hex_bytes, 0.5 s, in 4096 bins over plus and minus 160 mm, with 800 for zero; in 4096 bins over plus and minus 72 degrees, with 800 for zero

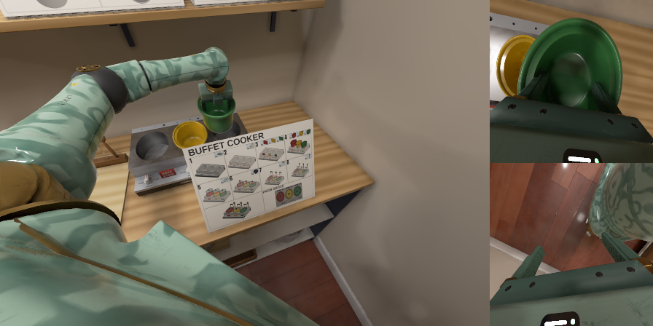R 303 903 -201, -13 97 -22, -87 0 49, 110. L -113 398 619, -13 92 36, 96 2 29, 84. Base. Head 30 50. Camera 1461, 0 77 64, 100 0 0

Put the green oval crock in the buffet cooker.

8008008008008008000007E294194F8167F87D11C1800800800800800
